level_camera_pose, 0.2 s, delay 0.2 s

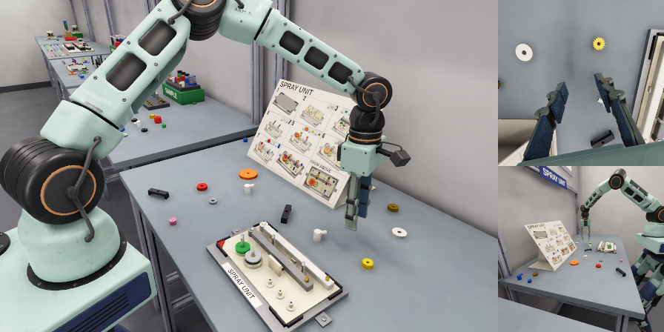R 241 441 589, 4 100 -6, -63 -2 -78, 50. Base. Camera 525, -1 47 88, 100 1 0
R560610397504600494437498422050 B500500500

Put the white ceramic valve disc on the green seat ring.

R585610403510599494453499412050
